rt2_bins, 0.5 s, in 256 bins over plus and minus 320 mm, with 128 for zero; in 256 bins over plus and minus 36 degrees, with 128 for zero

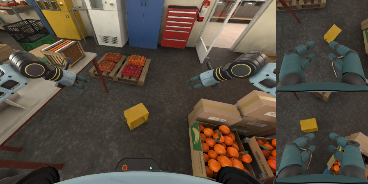R 491 -310 991, 49 18 -86, 34 -94 0, 35, tips 19 -26 131, 19 26 131, -19 26 131, -19 -26 131. L 491 309 991, 48 -18 -86, -34 -94 0, 35, tips 18 26 131, 19 -26 131, -19 -26 131, -19 26 131. Base. Head 0 50. Camera 128 -1 1352, 64 0 -77, 0 -100 0

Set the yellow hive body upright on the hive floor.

0 128 128 128 128 128 128 174 128 128 128 128 128 128 128 128 128 128 128 128 128 128 128 128 128 128 175 128 128 128 128 128 128 128 128 128 128 128 128 182 96 171 128 128
